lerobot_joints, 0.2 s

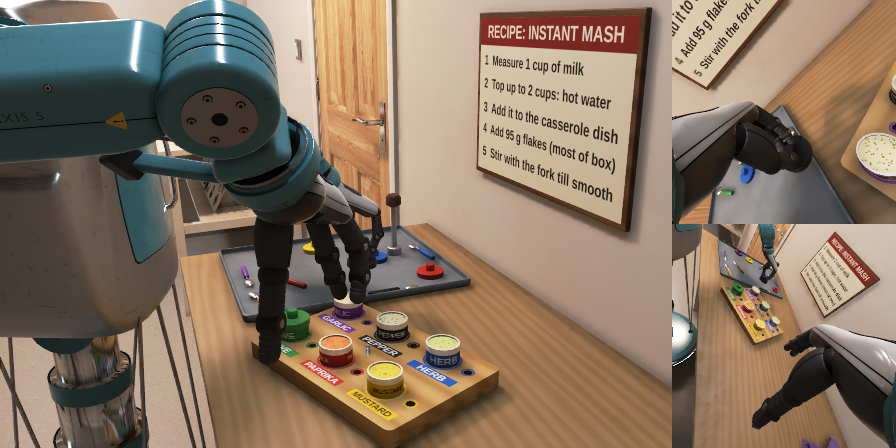R joints 71 94 -65 98 123 -71 -61, 375 -451 303, 0 0 -100, 50 87 0, 96, tips 15 -12 123, 21 106 124, 4 106 125. L joints 59 49 -86 117 22 -81 92, 448 213 107, 0 1 -100, -96 -27 0, 9, tips 15 -34 124, 25 -58 126, 6 -58 125. Torso joints 384. Base. Camera 394 -923 530, 1 95 -31, 100 -2 -5
{"right_j1.pos": 70.8, "right_j2.pos": 93.9, "right_j3.pos": -65.5, "right_j4.pos": 98.4, "right_j5.pos": 123.1, "right_j6.pos": -70.7, "right_j7.pos": -60.5, "right_grip.pos": 100, "right_thumb_x.pos": 15.1, "right_thumb_y.pos": -12.0, "right_thumb_z.pos": 123.1, "right_index_x.pos": 21.2, "right_index_y.pos": 105.7, "right_index_z.pos": 124.2, "right_middle_x.pos": 4.1, "right_middle_y.pos": 106.3, "right_middle_z.pos": 125.3, "left_j1.pos": 59.4, "left_j2.pos": 48.5, "left_j3.pos": -86.1, "left_j4.pos": 117.3, "left_j5.pos": 21.7, "left_j6.pos": -80.8, "left_j7.pos": 92.1, "left_grip.pos": 9, "left_thumb_x.pos": 15.0, "left_thumb_y.pos": -34.4, "left_thumb_z.pos": 124.2, "left_index_x.pos": 24.8, "left_index_y.pos": -58.3, "left_index_z.pos": 126.0, "left_middle_x.pos": 5.5, "left_middle_y.pos": -57.8, "left_middle_z.pos": 125.1, "t1.pos": 383.9, "forward.pos": 0.0, "left.pos": 0.0, "turn_left.pos": 0.0}

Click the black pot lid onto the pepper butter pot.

{"right_j1.pos": 70.8, "right_j2.pos": 93.9, "right_j3.pos": -65.5, "right_j4.pos": 98.4, "right_j5.pos": 123.2, "right_j6.pos": -70.6, "right_j7.pos": -60.6, "right_grip.pos": 100, "right_thumb_x.pos": 15.0, "right_thumb_y.pos": -12.0, "right_thumb_z.pos": 123.1, "right_index_x.pos": 21.2, "right_index_y.pos": 105.6, "right_index_z.pos": 124.3, "right_middle_x.pos": 4.0, "right_middle_y.pos": 106.3, "right_middle_z.pos": 125.3, "left_j1.pos": 60.9, "left_j2.pos": 37.1, "left_j3.pos": -85.5, "left_j4.pos": 112.4, "left_j5.pos": 22.4, "left_j6.pos": -87.2, "left_j7.pos": 93.3, "left_grip.pos": 0, "left_thumb_x.pos": 17.1, "left_thumb_y.pos": -52.9, "left_thumb_z.pos": 117.7, "left_index_x.pos": 22.1, "left_index_y.pos": -48.1, "left_index_z.pos": 122.4, "left_middle_x.pos": 6.0, "left_middle_y.pos": -50.8, "left_middle_z.pos": 121.8, "t1.pos": 384.1, "forward.pos": 0.0, "left.pos": 0.0, "turn_left.pos": 0.0}
